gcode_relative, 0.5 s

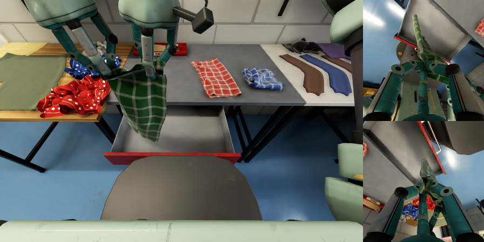R 371 62 1042, 6 14 -99, -45 89 10, 0, tips 0 -5 147, 9 6 149, -6 2 148. L 372 166 1041, -1 -17 -98, 86 -50 8, 3, tips 0 12 144, 7 -3 143, -8 -5 143. Base. Head 0 52. Camera 100 2 1202, 62 0 -79, 0 -100 0

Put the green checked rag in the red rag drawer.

T1 G91 G1 X-9.1 Y0.0 Z-10.1 A0.4 B0.3 C-0.1 S47.6
T2 G91 G1 X-8.7 Y1.1 Z-10.3 A0.0 B0.0 C0.0 S20.7
